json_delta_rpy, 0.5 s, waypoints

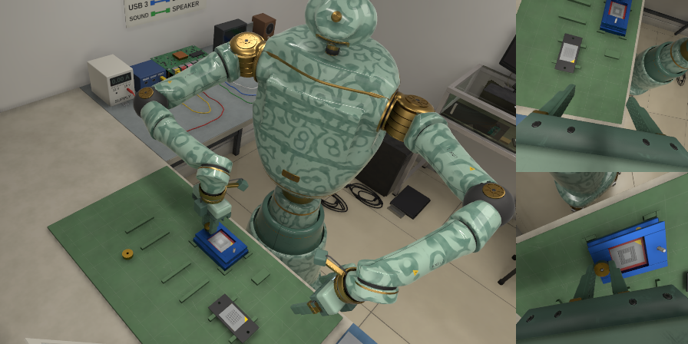R 426 -110 59, 0 -1 -100, 35 94 -1, 25. L 514 221 142, -12 -48 -87, -97 24 1, 93. Base. Camera 1040 259 935, -68 -28 -68, -49 86 13

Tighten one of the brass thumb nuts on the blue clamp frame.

{"right": {"position": {"x": -0.2, "y": -0.6, "z": -0.4}, "rotation": {"roll": 0.0, "pitch": 0.0, "yaw": -14.7}, "grip": 0.00}, "left": {"position": {"x": -0.2, "y": -0.2, "z": 0.2}}, "base": {"forward": 0.0, "left": -0.1, "turn_left": 0.0}}
